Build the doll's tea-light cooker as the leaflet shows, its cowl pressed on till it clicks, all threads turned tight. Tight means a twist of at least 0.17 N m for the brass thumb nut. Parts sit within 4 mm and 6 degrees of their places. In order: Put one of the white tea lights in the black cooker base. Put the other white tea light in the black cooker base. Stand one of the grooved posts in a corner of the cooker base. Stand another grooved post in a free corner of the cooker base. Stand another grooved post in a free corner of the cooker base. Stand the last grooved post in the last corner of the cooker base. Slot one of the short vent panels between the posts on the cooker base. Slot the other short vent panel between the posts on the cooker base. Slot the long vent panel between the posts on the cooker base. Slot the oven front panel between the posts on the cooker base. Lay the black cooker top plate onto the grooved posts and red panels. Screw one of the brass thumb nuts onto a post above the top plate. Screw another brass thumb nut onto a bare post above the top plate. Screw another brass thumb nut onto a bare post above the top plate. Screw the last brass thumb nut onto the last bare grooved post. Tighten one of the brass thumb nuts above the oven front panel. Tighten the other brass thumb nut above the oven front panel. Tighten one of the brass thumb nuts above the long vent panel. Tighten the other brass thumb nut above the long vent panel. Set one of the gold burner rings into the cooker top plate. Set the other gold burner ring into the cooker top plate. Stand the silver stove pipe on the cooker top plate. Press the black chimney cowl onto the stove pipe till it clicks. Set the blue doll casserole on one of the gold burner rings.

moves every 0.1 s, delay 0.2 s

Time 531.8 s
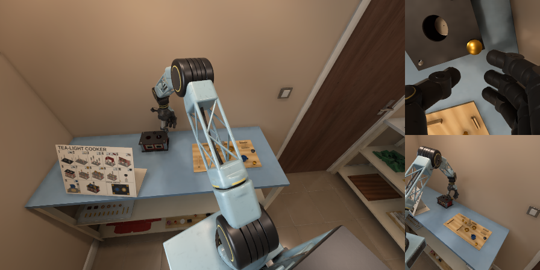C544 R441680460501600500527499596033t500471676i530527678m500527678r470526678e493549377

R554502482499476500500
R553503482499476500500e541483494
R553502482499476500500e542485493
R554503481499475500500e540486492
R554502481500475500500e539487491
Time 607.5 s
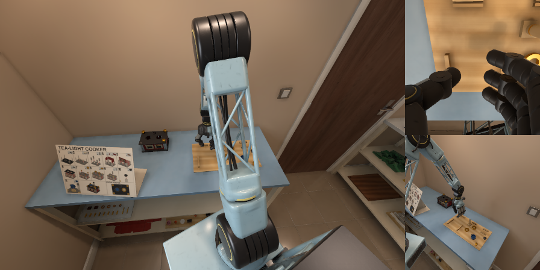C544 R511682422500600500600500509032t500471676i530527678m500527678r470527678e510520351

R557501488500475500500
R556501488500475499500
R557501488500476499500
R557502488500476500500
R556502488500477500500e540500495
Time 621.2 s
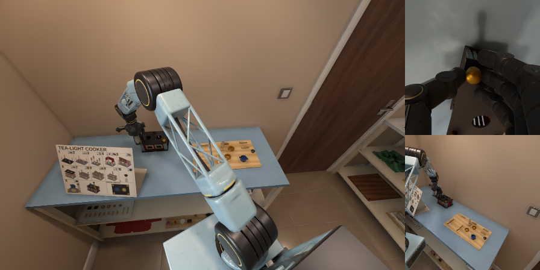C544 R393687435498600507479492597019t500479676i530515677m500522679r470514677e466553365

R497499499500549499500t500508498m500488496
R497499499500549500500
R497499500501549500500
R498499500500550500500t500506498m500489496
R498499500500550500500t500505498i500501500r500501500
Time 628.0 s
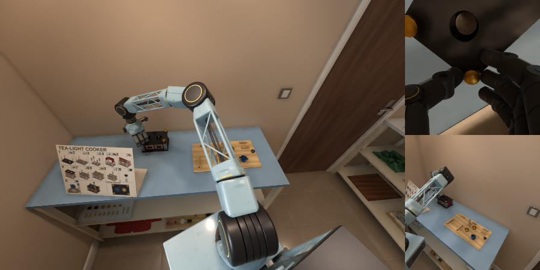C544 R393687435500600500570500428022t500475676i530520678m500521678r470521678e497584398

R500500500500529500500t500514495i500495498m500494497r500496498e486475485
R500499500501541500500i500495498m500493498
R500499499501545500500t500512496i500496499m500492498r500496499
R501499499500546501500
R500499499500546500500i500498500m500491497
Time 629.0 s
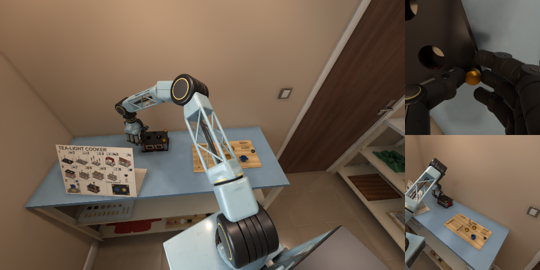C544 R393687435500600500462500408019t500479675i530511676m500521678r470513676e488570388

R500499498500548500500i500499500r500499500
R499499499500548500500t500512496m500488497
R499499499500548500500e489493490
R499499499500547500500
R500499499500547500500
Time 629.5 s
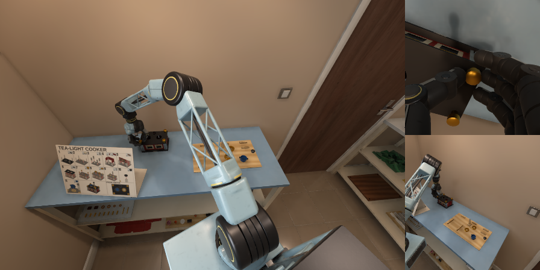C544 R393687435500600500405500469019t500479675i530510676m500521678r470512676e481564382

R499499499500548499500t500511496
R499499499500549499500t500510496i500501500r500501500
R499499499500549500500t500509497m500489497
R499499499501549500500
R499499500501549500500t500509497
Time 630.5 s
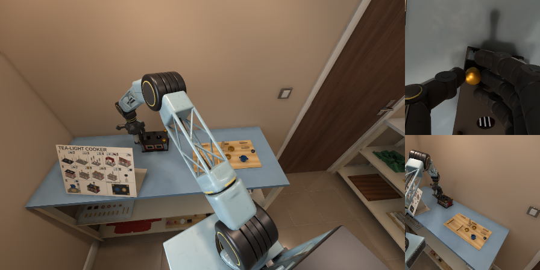C544 R392687435500600500487500599019t500479676i530511676m500521679r470513676e468558369

R500499500500550500500t500507497i500501500m500491497r500501500
R500499500500550500500t500505498m500492497r500502500
R500499500500549500500i500502500e487501489
R500499500500549500500t500504498
R500499499500550500500t500506498m500490497
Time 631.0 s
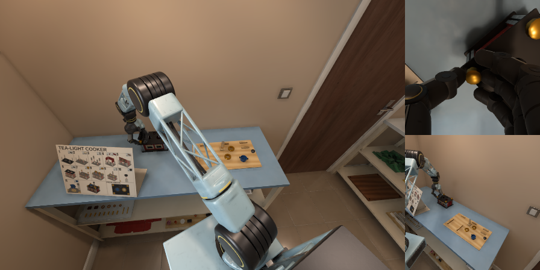C544 R393687435500600500562500578019t500479676i530512677m500521679r470513677e460557362

R500499499500550500500t500508497i500499500m500489496r500499500
R500499499500549500500t500510496i500498499m500488496r500498499
R500499499500549500500
R500499499500549500500t500509497i500499500r500499500
R500499499499549500500
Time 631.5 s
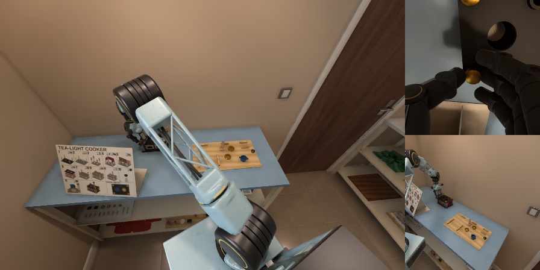C544 R393687435499600500600501500019t500479676i530513677m500521679r470515677e453558355

R500499499499541500500i500499500r500499500e490503492
R500499499500522499500
hold
R500499499500500500500t500508497i500501500m500489496r500501500
Rt500507497
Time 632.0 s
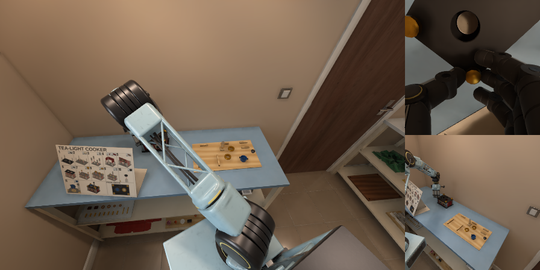C544 R393688435500600500569500427019t500479676i530511676m500521679r470513676e447560350

Rt500507498
Rt500504499m500494498
Rt500501500i500499500m500499500r500499500
R500499499500493500500t500499500i500499500m500501500r500499500e495502495
R500499499500479500500i500501500r500501500
R499500498500468500500m500501500
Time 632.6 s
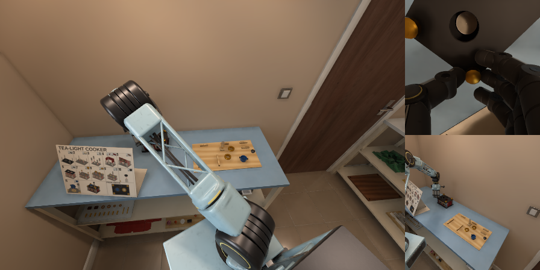C544 R393688435500600500568500427020t500478676i530512676m500521679r470514676e447560350

R502500501500462500500t500499500i500502500m500501500r500502500
R501500501500457500500t500496499i500505500m500505499r500505500
R500500500500454500500t500494499i500510501m500504499r500509501
R500500499500452500500i500510501m500502499r500508501
R501499500500452500500t500498500i500508501r500506501
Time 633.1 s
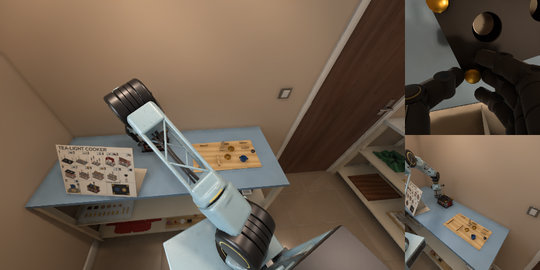C544 R393687435500600500594500466024t500476676i530513676m500523679r470515676e449559353

R501500500500451501500i500504501m500499500
R500500500500450501500i500502501r500502501
R501500500500450500500
R501500500500450500500i500501500
R500500500499450500500
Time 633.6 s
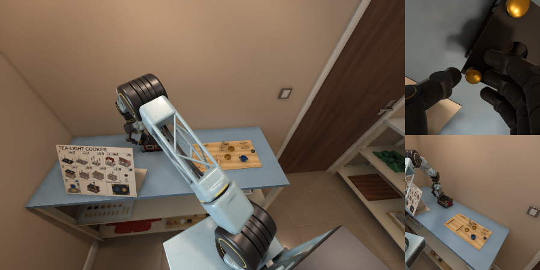C544 R392687435500600500581500558030t500472676i530524678m500526678r470524678e456557359

R501500501499450500500
R501500500500450500500
R500500500500450500500
R500499499500451500500
R501500500500451500500e517504516
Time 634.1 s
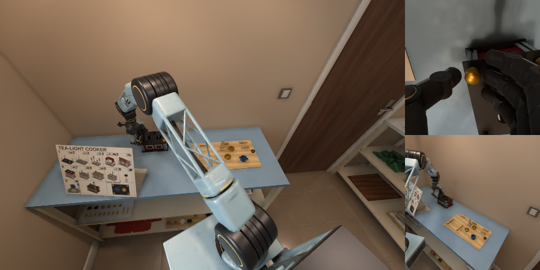C544 R393687435500600500505500600030t500472676i530525678m500525678r470525678e464558366

R500500500500451500500
R500500500499452500500
R500500500499452500500
R501500500499452500500
R501500500500452500500
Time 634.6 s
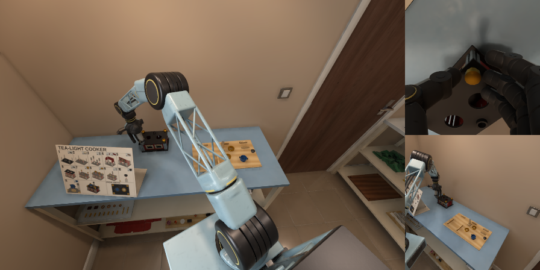C544 R392687435500600500425500567030t500472676i530525678m500525678r470525678e471559373

R500501500500452500500
R500501500500452500500
R500500501499452500500
R500499500499452500500
R500500500500452500500e514509514
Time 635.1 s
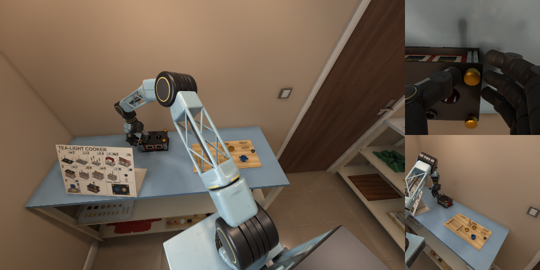C544 R393687435500600501401500486030t500472676i530525678m500525678r470525678e478562379

R500501499500452500500
R501500500500453500500
R501500500500454500500
R500500500500454500500
R500500500499454500500
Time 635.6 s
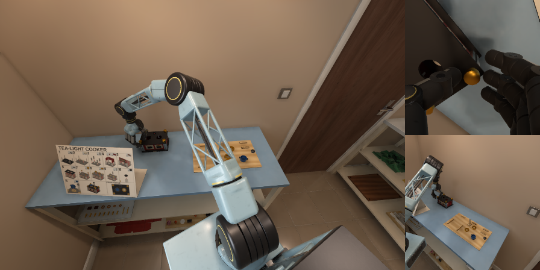C544 R393687435500600500447500415030t500472676i530525678m500525678r470525678e484567385

R500500500499454500500
R500501500500454500500e513516513
R500501499500453500500e520527520
R500501499499452500500e525541526
R500500501500464500500e521536521
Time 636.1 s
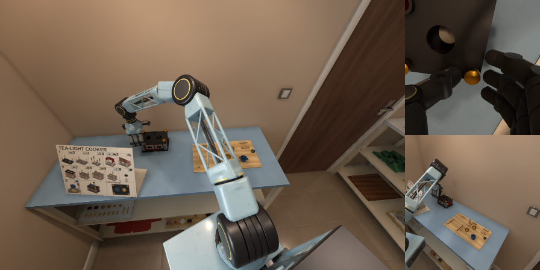C544 R393687435500600500527500404030t500472676i530525678m500525678r470525678e490573391

R501500501500483500500
hold
R500500499500500500500
Rm500499500
Rt500503500i500497500m500496500r500496500
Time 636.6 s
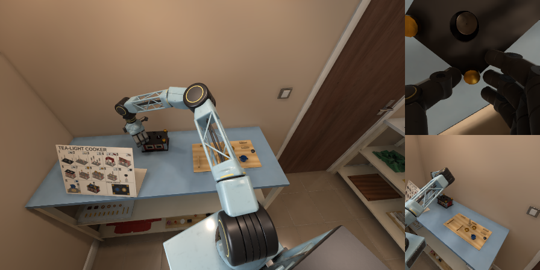C544 R393687435500600500570500429030t500472676i530525678m500525678r470525678e498585399

R499500499t500504500i500495500m500495500r500495500
Rt500504500m500495500r500495500
Rt500504500i500495500m500495500r500495500
Rt500504500i500496500m500499500
Rt500502499i500499499m500498499r500499499
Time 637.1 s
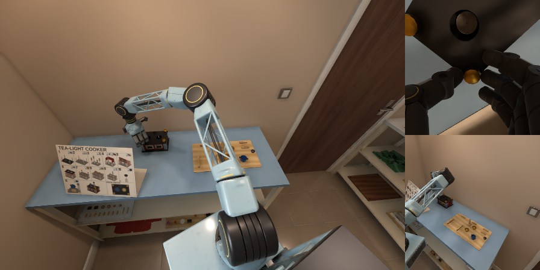C544 R392687435500600500570500428024t500475675i530522678m500522678r470521678e497585398

R500501499500511500500t500507498i500498499m500495498r500497499e494488494
R501500499500529500500t500512495i500496498m500492497r500495498e484471484
R501499500500541500500t500513495m500492497r500495498
R501499500500546500500t500514495i500495498m500491497r500495498
R501499500500546500500i500497499
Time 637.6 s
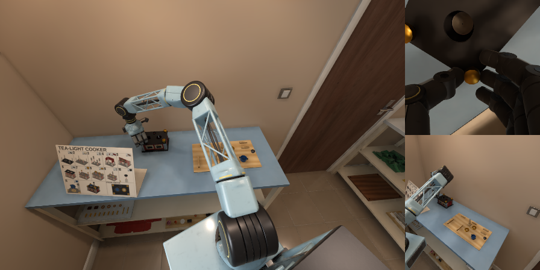C544 R392688435500600500556500417019t500477675i530517677m500520678r470516677e494580395

R501499499501546500500t500513496i500498500
R501499498501546500500
R501499498500546500500
R501499498500547500500
R501499498500548500500
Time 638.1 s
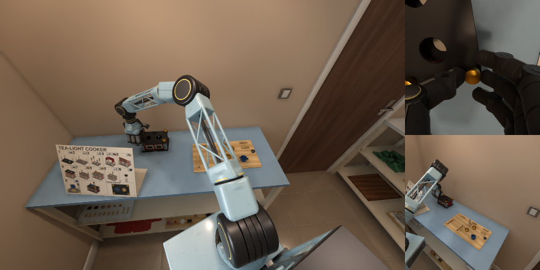C544 R392688435500600500486500401019t500478675i530513675m500520678r470511675e489572390

R501499498500548500500m500490497
R500499497500548500500i500499500m500489497r500499500e489491490
R500499497500548500500m500488497
R500499497500548500500
R499499497500548500500t500513495i500499500
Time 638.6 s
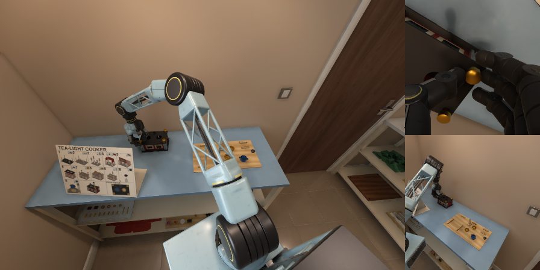C544 R393688435500600500412500453019t500479675i530512676m500521678r470511675e484566384

R499499497500547499500
R499499497500548500500t500511496
R498499497500549500500
R498499498500549500500t500510496i500501500e487494488
R498499498500550500500r500501501
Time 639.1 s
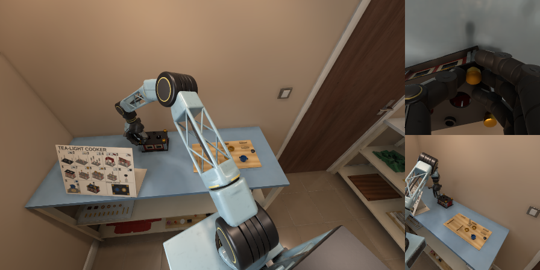C544 R393688435500600500404500527018t500479675i530511676m500521679r470510675e477562378

R498499498500550500500t500509497m500488497
R498499498500550500500
R498499499500550500500
R498499499500550500500i500501501m500489496
R498499499500550500500t500508497e486498488
